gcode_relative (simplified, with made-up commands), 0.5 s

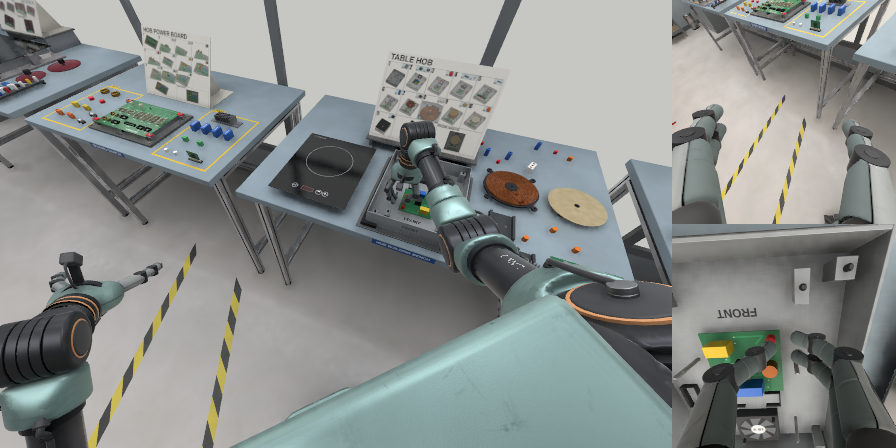R 588 -440 914, 0 0 -100, 71 71 0, 15, tips 0 -17 146, 12 15 147, -12 15 146. L 508 294 1068, 80 13 -59, -2 -97 -24, 126, tips 0 75 145, 12 -74 147, -12 -74 147. Base. Head -22 52. Camera 122 -29 1537, 57 -23 -79, -37 -93 0

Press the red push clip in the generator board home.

T1 G91 G1 X-6.4 Y-13.6 Z-1.1 A0.0 B0.0 C0.0 S18.8
T1 M100 (thumb) 0.0 -1.5 -0.3
T1 M100 (index) 0.0 2.1 0.0
T1 M100 (middle) 0.0 2.8 1.0
